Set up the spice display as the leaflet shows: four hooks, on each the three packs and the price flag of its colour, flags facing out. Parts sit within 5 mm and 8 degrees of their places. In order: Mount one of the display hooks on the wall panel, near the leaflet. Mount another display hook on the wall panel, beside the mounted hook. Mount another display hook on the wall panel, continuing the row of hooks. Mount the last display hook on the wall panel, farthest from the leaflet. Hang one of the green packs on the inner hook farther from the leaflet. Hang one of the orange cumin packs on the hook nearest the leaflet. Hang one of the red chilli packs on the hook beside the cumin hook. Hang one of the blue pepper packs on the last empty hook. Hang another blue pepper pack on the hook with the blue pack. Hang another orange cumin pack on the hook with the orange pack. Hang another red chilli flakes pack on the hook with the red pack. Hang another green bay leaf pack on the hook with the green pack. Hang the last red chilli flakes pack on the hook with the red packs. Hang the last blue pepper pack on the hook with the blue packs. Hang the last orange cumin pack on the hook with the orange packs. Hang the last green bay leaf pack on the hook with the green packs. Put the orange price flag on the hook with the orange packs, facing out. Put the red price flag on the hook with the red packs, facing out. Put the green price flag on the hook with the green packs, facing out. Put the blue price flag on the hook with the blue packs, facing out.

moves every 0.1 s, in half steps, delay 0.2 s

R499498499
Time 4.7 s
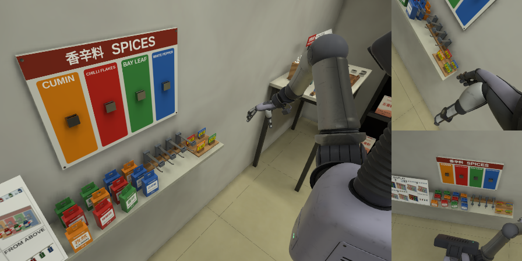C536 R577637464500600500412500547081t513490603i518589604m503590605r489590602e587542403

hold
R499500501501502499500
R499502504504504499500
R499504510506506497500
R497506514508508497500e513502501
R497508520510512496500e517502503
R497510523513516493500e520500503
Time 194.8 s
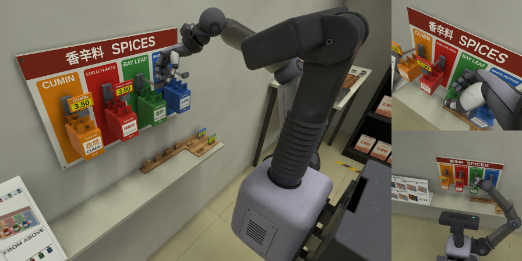C536 R483569414471587460425505566028t513519605i518559605m504559605r490560602e579566428

R605580569501500499500
R595588573
R582598576
R569604580501502499500
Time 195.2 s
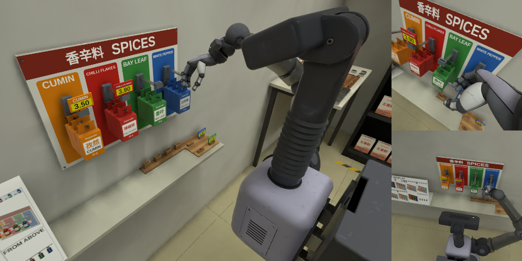C536 R502580425470587461425504566028t513519605i518559605m504559605r490560602e598579431

R557612581
R545616584503502500500
R540620583
R535620585
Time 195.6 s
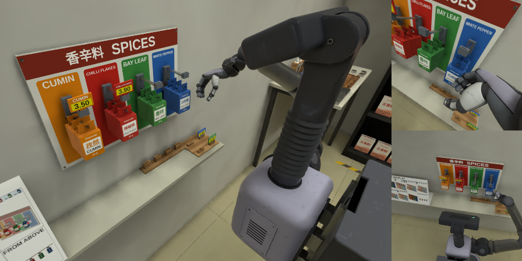C536 R514596438470587462426504567028t513519605i518559605m504559605r490560602e610593429

R534622586503500500500
R534622586
R537620586
R539620586503502500500
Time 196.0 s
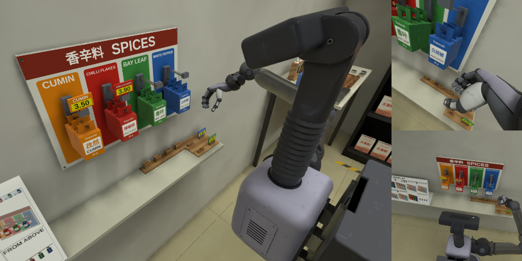C536 R520614451470588463426503567028t513519605i518559605m504559605r490560602e616602426

R544618585
R547618585
R549616585503502500500
R549614585
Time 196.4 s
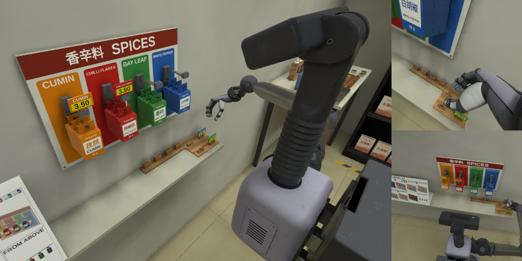C536 R526633465469588463426502567028t513519605i518559605m504559605r490560602e618606425

R542610581504502502500
R531606575
R509592557
R492574538
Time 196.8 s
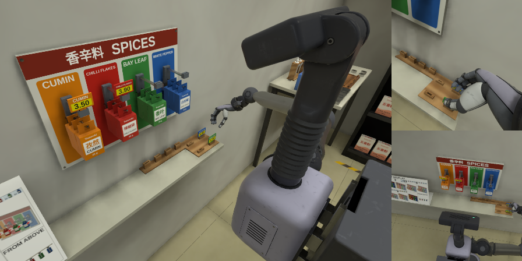C536 R533652479469588464426502568028t513519605i518559605m504559605r490560602e616606426

R485546519
R488524508
hold
hold
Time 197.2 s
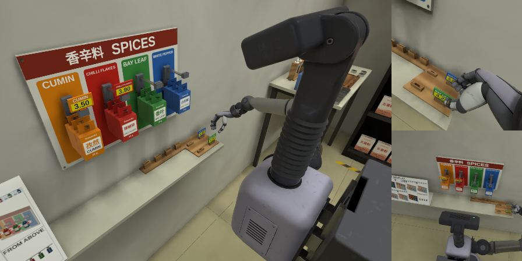C536 R533664486468588465427500568028t513519605i518559605m504559605r490560602e609605431

hold
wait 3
R499496499
R499494499
hold
